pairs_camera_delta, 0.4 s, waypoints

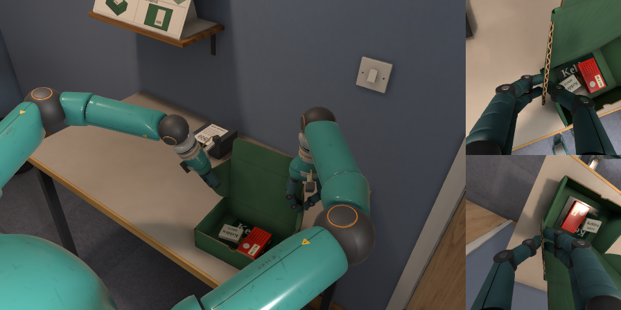R 172 121 970, -3 80 59, -100 -8 5, 0, tips 0 -9 145, 12 6 146, -12 6 147. L -51 76 1093, 37 58 72, 52 51 -68, 0, tips 0 8 144, 12 -6 146, -12 -7 146. Base. Camera 871, 2 -79 -61

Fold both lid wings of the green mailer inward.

R: position x=-13 y=-3 z=+1 rotation rx=+0.0 ry=+14.0 rz=+9.9 thumb thumb_x=+0 thumb_y=+14 thumb_z=-7 index index_x=+0 index_y=-9 index_z=-5 middle middle_x=+0 middle_y=-12 middle_z=-5 | L: position x=+10 y=+8 z=-10 rotation rx=+1.1 ry=-14.0 rz=-10.5 thumb thumb_x=+0 thumb_y=-12 thumb_z=-6 index index_x=+0 index_y=+9 index_z=-4 middle middle_x=+0 middle_y=+12 middle_z=-6 | base forward=+0 left=+0 turn_left=+0.0
